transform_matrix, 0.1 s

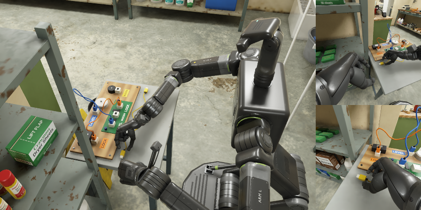R 523 173 889, 0 57 -82, 100 -1 0, 16, tips 15 24 124, 15 68 125, 6 43 74, -10 40 65, -21 39 59. L 416 331 1036, 0 -57 -82, -100 1 0, 23, tips 15 -20 124, 15 -73 126, 6 -43 74, -10 -40 66, -21 -39 59. Base. Camera 219 808 1910, 15 -66 -74, -98 -22 -1
right matrix: 0.007 1.000 0.000 0.523 0.822 -0.006 0.570 0.173 0.569 -0.004 -0.822 0.889; gripper: 0.016; thumb: 0.015 0.024 0.124; index: 0.015 0.068 0.125; middle: 0.006 0.043 0.074; ring: -0.010 0.040 0.065; little: -0.021 0.039 0.059
left matrix: -0.004 -1.000 -0.004 0.416 -0.819 0.006 -0.574 0.331 0.574 0.001 -0.819 1.036; gripper: 0.023; thumb: 0.015 -0.020 0.124; index: 0.015 -0.073 0.126; middle: 0.006 -0.043 0.074; ring: -0.010 -0.040 0.066; little: -0.021 -0.039 0.059
base: 0.000 0.000 0.000

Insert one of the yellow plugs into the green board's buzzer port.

right matrix: 0.007 1.000 0.003 0.524 0.821 -0.007 0.571 0.181 0.571 -0.002 -0.821 0.875; gripper: 0.011; thumb: 0.015 0.028 0.124; index: 0.015 0.064 0.125; ring: -0.011 0.040 0.066
left matrix: -0.005 -1.000 -0.004 0.416 -0.819 0.006 -0.574 0.331 0.574 0.001 -0.819 1.036; middle: 0.006 -0.043 0.075
